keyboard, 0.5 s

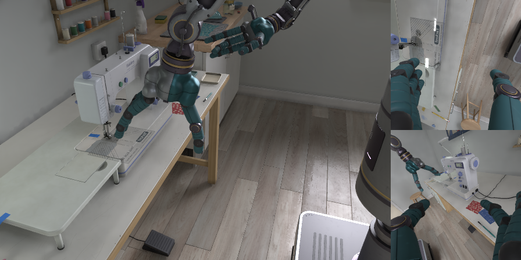R 141 478 1386, -77 24 -59, -54 26 80, 154, tips 0 -94 232, 37 164 207, 0 88 234, -37 164 207. L -104 556 853, -23 97 9, 96 24 -14, 202, tips 0 120 232, 37 -117 234, 0 -116 235, -37 -117 234. Camera 1472, 0 53 85, 100 0 0

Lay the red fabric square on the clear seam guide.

R> a15 f10 s12 k5 e9 l13 x8 index 0 1 0 middle 0 -2 0 ring 0 1 0 L> d8 r35 s105 i6 q12 j2
